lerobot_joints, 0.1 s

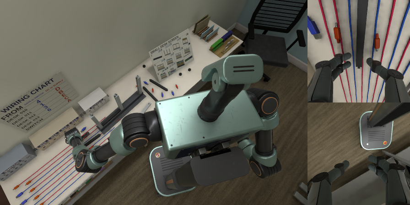R joints -49 9 120 9 -74 -85, 129 -256 84, -5 4 -100, 2 100 4, 45, tips 0 -31 145, 12 30 146, -12 30 146. L joints -14 48 58 50 -54 3, 252 654 42, -2 14 -99, -90 -44 -4, 36, tips 0 27 145, 12 -26 146, -12 -26 147. Torso joints 878. Base. Camera -119 221 1271, 43 -10 -90, -23 -97 0
{"right_j1.pos": -48.7, "right_j2.pos": 8.8, "right_j3.pos": 120.4, "right_j4.pos": 8.8, "right_j5.pos": -74.3, "right_j6.pos": -85.1, "right_grip.pos": 35, "right_thumb_x.pos": 0.0, "right_thumb_y.pos": -31.4, "right_thumb_z.pos": 145.3, "right_index_x.pos": 11.5, "right_index_y.pos": 30.3, "right_index_z.pos": 146.3, "right_middle_x.pos": -11.5, "right_middle_y.pos": 30.3, "right_middle_z.pos": 146.3, "left_j1.pos": -14.1, "left_j2.pos": 47.9, "left_j3.pos": 57.6, "left_j4.pos": 50.0, "left_j5.pos": -54.0, "left_j6.pos": 3.1, "left_grip.pos": 29, "left_thumb_x.pos": 0.0, "left_thumb_y.pos": 27.2, "left_thumb_z.pos": 145.3, "left_index_x.pos": 11.5, "left_index_y.pos": -26.0, "left_index_z.pos": 146.5, "left_middle_x.pos": -11.5, "left_middle_y.pos": -26.3, "left_middle_z.pos": 146.5, "t1.pos": 878.3, "forward.pos": 0.0, "left.pos": 0.0, "turn_left.pos": 0.0}

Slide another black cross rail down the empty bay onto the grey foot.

{"right_j1.pos": -48.7, "right_j2.pos": 8.8, "right_j3.pos": 120.4, "right_j4.pos": 8.8, "right_j5.pos": -74.3, "right_j6.pos": -85.1, "right_grip.pos": 36, "right_thumb_x.pos": 0.0, "right_thumb_y.pos": -31.7, "right_thumb_z.pos": 145.3, "right_index_x.pos": 11.5, "right_index_y.pos": 30.6, "right_index_z.pos": 146.3, "right_middle_x.pos": -11.5, "right_middle_y.pos": 30.6, "right_middle_z.pos": 146.3, "left_j1.pos": -13.8, "left_j2.pos": 47.6, "left_j3.pos": 57.1, "left_j4.pos": 49.7, "left_j5.pos": -53.9, "left_j6.pos": 2.8, "left_grip.pos": 28, "left_thumb_x.pos": 0.0, "left_thumb_y.pos": 26.7, "left_thumb_z.pos": 144.7, "left_index_x.pos": 11.5, "left_index_y.pos": -25.5, "left_index_z.pos": 146.4, "left_middle_x.pos": -11.5, "left_middle_y.pos": -26.4, "left_middle_z.pos": 146.5, "t1.pos": 878.3, "forward.pos": 0.0, "left.pos": 0.0, "turn_left.pos": 0.0}
